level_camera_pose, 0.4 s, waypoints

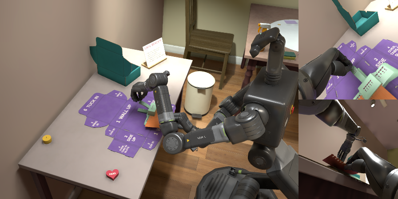R 108 1029 1078, -91 18 38, -13 -98 16, 0, tips 15 42 126, 16 54 126, 6 45 63, -10 43 56, -22 42 51. L -30 968 1175, -7 100 6, 78 9 -62, 0, tips 14 -44 123, 21 -52 126, 4 -50 125, -13 -51 122, -27 -53 109. Base. Camera 1861, 1 64 77, 100 -2 0
R527757519409518538487402516000t500500500i500500500m500500500r500500500l500500500 L493742544493600506578509438000t500500500i500500500m500500500r500500500l500500500 B500500500

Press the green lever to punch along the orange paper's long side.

R526758518409518538487402516000t501515496i502488496m500500501 Lt501499500i500504498m500501499l500499500
